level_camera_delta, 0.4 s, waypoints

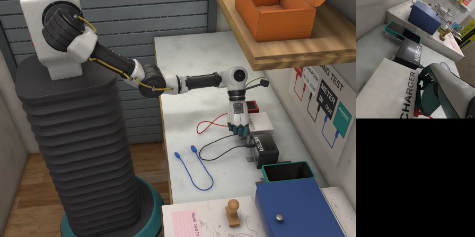R 214 874 959, 13 99 0, -8 1 -100, 2, tips 11 36 105, 18 59 108, 7 45 63, -10 43 56, -22 42 51. Base. Camera 907, -2 63 77, 100 4 0

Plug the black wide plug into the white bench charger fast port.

R501495501507488500509t500493500i499508500m500500503r500499502l500499502 B500500501
